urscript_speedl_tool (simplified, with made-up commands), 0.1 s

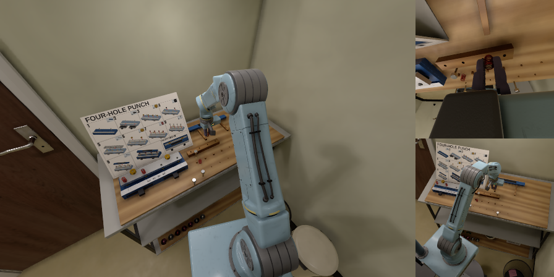R -6 553 591, 0 100 0, 85 0 52, 14. Head -12 45. Camera 642, 0 71 71, 100 0 0

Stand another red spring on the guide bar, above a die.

speedl(in_tool([-0.046, -0.236, -0.025, 0.00, 0.00, 0.00]), a=5)
rq_move(255)
set_head([0.00, 0.00])
